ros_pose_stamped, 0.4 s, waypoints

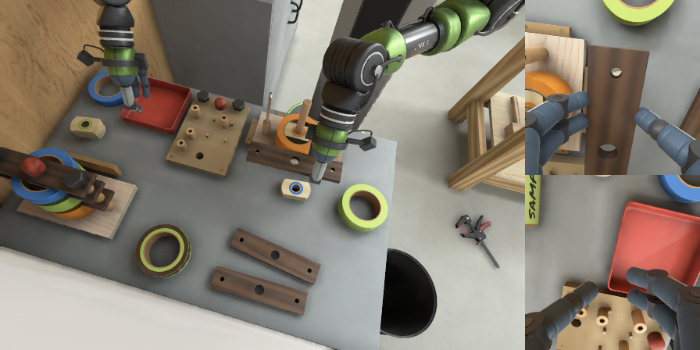R 598 -321 954, 3 -2 -100, -80 -61 -1, 27, tips 0 -23 146, 12 21 147, -12 21 147. L 496 103 957, -1 -1 -100, 93 36 -1, 42, tips 0 29 145, 12 -30 147, -12 -30 146. Base. Camera 820 149 1521, -38 -20 -91, -58 82 6
right_pose: {position: {x: 0.5985, y: -0.3211, z: 0.9539}, orientation: {x: 0.896, y: -0.444, z: 0.018, w: 0.004}}
right_gripper: {position: 0.0267}
right_thumb: {thumb_x: 0.0000, thumb_y: -0.0225, thumb_z: 0.1456}
right_index: {index_x: 0.0115, index_y: 0.0213, index_z: 0.1467}
right_middle: {middle_x: -0.0115, middle_y: 0.0213, middle_z: 0.1468}
left_pose: {position: {x: 0.4960, y: 0.1031, z: 0.9567}, orientation: {x: -0.564, y: -0.826, z: 0.006, w: 0.004}}
left_gripper: {position: 0.0416}
left_thumb: {thumb_x: 0.0000, thumb_y: 0.0291, thumb_z: 0.1446}
left_index: {index_x: 0.0115, index_y: -0.0296, index_z: 0.1466}
left_middle: {middle_x: -0.0115, middle_y: -0.0297, middle_z: 0.1465}
base: {forward: 0.0000, left: 0.0000, turn_left: 0.000}

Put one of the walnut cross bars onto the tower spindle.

right_pose: {position: {x: 0.5985, y: -0.3210, z: 0.9540}, orientation: {x: 0.896, y: -0.444, z: 0.018, w: 0.004}}
right_thumb: {thumb_x: 0.0000, thumb_y: -0.0226, thumb_z: 0.1456}
right_index: {index_x: 0.0115, index_y: 0.0212, index_z: 0.1467}
right_middle: {middle_x: -0.0115, middle_y: 0.0212, middle_z: 0.1469}
left_pose: {position: {x: 0.4102, y: 0.0649, z: 1.0342}, orientation: {x: -0.575, y: -0.818, z: 0.010, w: 0.007}}
left_gripper: {position: 0.0267}
left_thumb: {thumb_x: 0.0000, thumb_y: 0.0021, thumb_z: 0.1346}
left_index: {index_x: 0.0115, index_y: -0.0065, index_z: 0.1398}
left_middle: {middle_x: -0.0115, middle_y: -0.0066, middle_z: 0.1396}
